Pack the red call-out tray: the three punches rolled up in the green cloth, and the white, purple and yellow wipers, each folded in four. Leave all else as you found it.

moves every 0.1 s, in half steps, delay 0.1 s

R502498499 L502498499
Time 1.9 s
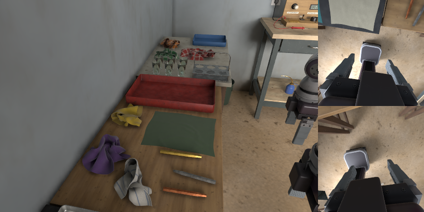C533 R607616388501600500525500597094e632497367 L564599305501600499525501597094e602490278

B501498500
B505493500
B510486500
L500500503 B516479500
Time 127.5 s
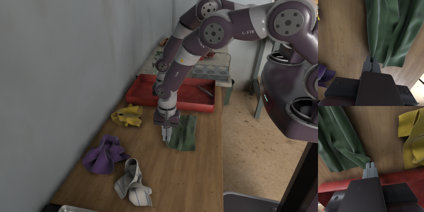C533 R502647469501600500402501522002e543533464 L504650418501600500598499478007e538535398

R483528505 L490514503
R486520504 L494508500
R492512502 L496504499
hold
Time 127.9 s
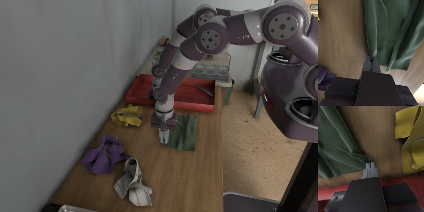C533 R497654471501600500402501522002e541542465 L502654419501600500598499478007e537539398

hold
hold
hold
R498498499500500500514 L500496500498500501506
R494496500500500500521 L494496502499500502519
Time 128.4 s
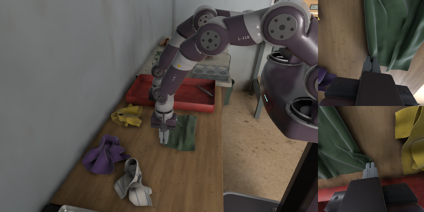C533 R497654471500600500402500522003e541543465 L502654419500600500598499478007e537539398

R488496503 L490494503
R485494504501500502504 L488490503500500500504
R485488504 L488484503
R485478504 L490476503
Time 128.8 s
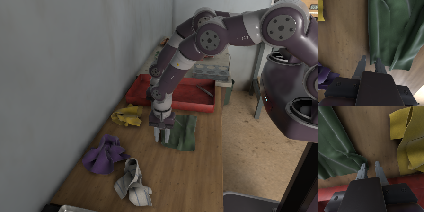C533 R494653471500600500402500522027e541544465 L499653420500600499598500478030e536539399

R496462501 L498464501
R508450498500500500506 L506454498501500502503
R531456494 L513460495
R551468491500500500505 L516472490500500500505
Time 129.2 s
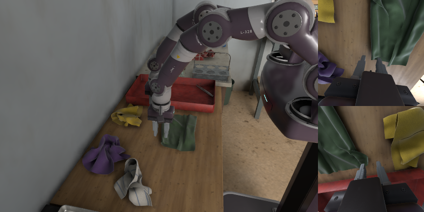C533 R493647472500600500402500522033e541539465 L498646420499600499598501478033e537534398

R569480488 L519482487
R581490485499500498505 L523490484499500498505
R587494483 L525494483
R589494485499500498505 L525496485500500500505
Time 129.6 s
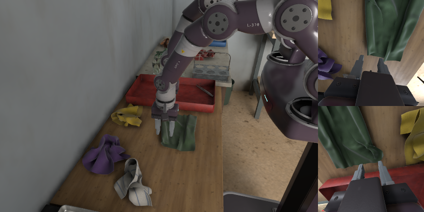C533 R509642469499600500402499522043e545526464 L503642417500600500598500478043e539529396

R589494485 L525494485
R585494486 L525494485
R569494488 L519496487
R551496491 L512496491
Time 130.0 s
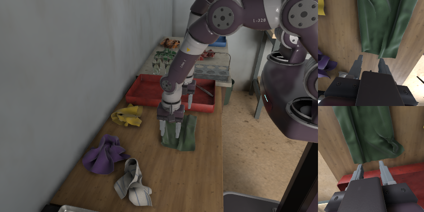C533 R527641466500600500402500522048e548518463 L508641414499600500598501478048e542525395

R528498495 L507498494
R508498498500500500503 L503498497500500500503
hold
hold
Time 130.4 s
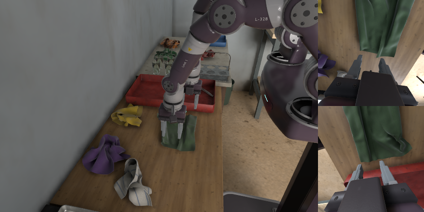C533 R531641465500600499402500522051e549516463 L509641413499600500598501478051e542524394

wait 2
R503504497502500499495 L510504499500500500495
R503510495502500499487 L522508498500500500486
R502516493 L534514495
R502518491500500500491 L540518496500500500492
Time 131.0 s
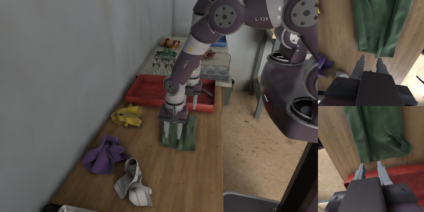C533 R531642465500600500402500522038e549517462 L511642413500600500598500478037e543524395

R502520491 L542522495
R502522491500498500497 L542522495501502498497
R502524493 L532524496
R501526496 L520526497
